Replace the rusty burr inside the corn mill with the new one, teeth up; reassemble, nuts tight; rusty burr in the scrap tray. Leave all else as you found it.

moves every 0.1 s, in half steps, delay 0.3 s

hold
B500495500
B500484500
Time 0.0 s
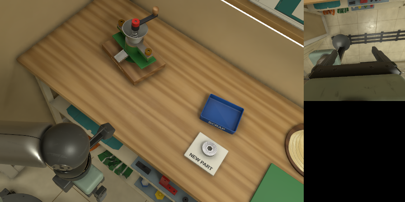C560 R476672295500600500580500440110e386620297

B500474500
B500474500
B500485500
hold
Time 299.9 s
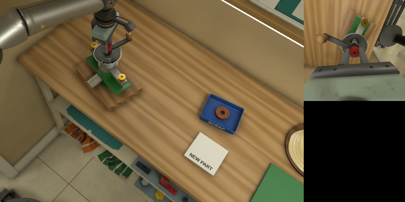C560 R480706421500600500446500416028e411645362

R500500500500612500500
R500500500500612500500
R500500500500604500500
R500500500500566500500e494512510
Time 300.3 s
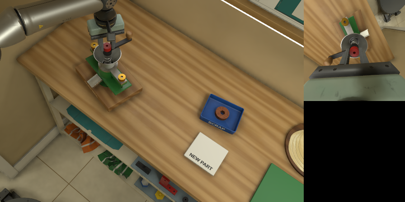C560 R480706421500600500400500496028e409647364

hold
R500498500500504500500
hold
hold
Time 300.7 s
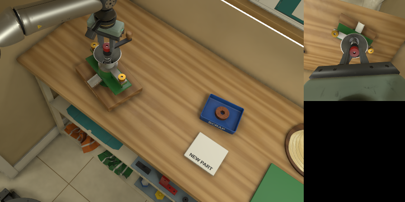C560 R480706421500600500406500535028e408649366

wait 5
R500498500500500500510
hold
hold
R500500500
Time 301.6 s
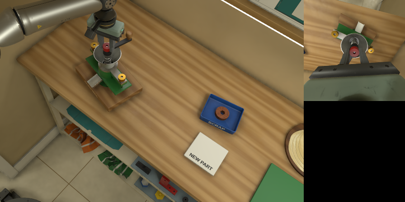C560 R480706421500600500407500536038e408649366

R500500500500474500500
R500500500500430500500
R500500500500400500500
R500500500500390500500
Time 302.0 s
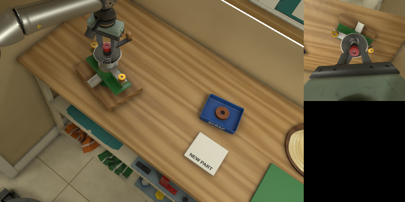C560 R480705421500600500404500528038e408649366

R500500500500388500500
R500500500500388500500
R499500498498390501500e507494494
R500500500500390500500
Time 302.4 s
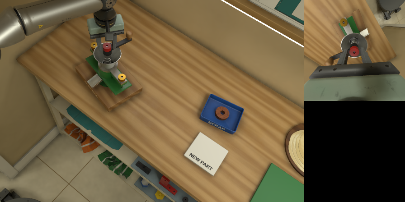C560 R480705421500600500413500450038e410646363

R500500500500390500500
R499500498500390500500
R500500500500388500500
R500500500500388500500
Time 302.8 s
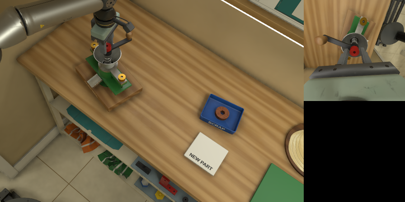C560 R480705421500600500479500402038e412644361

R500500500500390500500e509496493
R500500500500390500500
R501500502500390500500
R500498500500390500500
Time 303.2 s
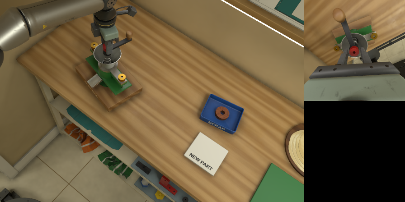C560 R480705421500600500560500420038e414642359

R500500500500390500500
R500500500500388500500
R500500500500388500500
R498500501500390500500e509496493
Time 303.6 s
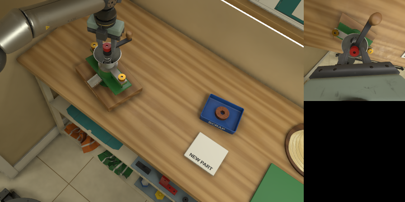C560 R480705421500600500600500502038e417640356

R500500500500390500500
R500502500500390500500
R502500499500388500500
R500500500500390500500
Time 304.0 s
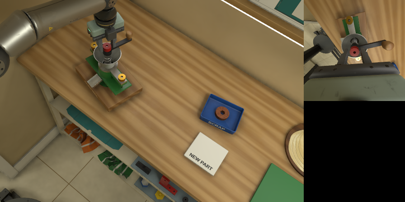C560 R480705421500600500573500569038e420640354

R500500500500390500500
R500500500500388500500
R500500500500414500462
R500500500500460500500
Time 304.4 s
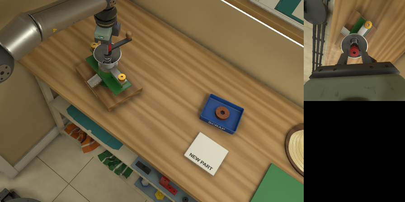C560 R480705421500600500486500599038e423639351

hold
hold
hold
hold
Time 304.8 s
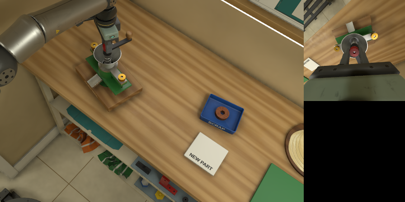C560 R480705421500600500459500591028e425639350

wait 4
R500502500500546500500e488500508
R500502500500594500500
R500502500500610500500
R500502500500610500500
R500502500500612500500
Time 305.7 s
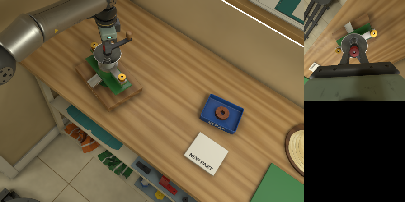C560 R480705421500600500493500600028e423639352

R500502500500612500500
R500502500500610500500
R500502500500610500500e481504514
R500502500499610498500
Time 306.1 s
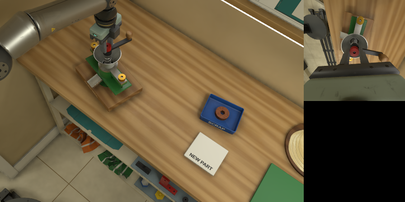C560 R480705421499600500570500571028e420640354

R500502500499610498500
R500502500500612500500
R500502500500612500500
R500502500500610500500
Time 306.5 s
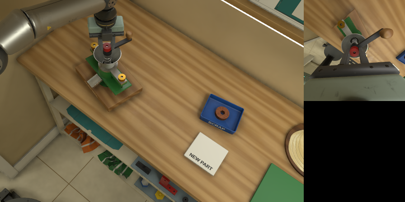C560 R480706421500600500600500496028e417641357

R500502500500610500500
R500502500500610500500
R500502500500612500500e483512515
R500502500500612500500
